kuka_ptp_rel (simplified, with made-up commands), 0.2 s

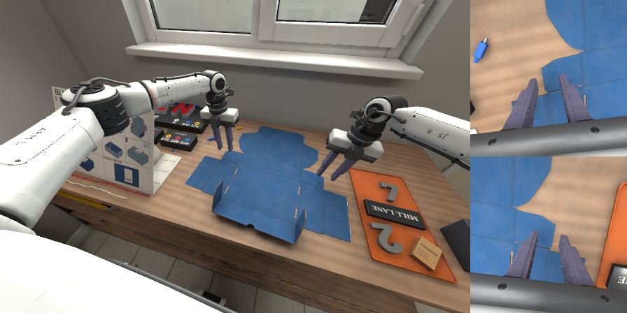R joints 87 27 -95 64 -85 80 -141, 587 -169 825, 1 11 -99, -5 -99 -11, 37. L joints 87 27 -95 54 97 -81 23, 608 222 825, -1 -11 -99, -5 -99 11, 37. Torso joints 305. Base. Camera 147 25 1276, 67 22 -71, 32 -95 0

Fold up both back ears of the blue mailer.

; hold
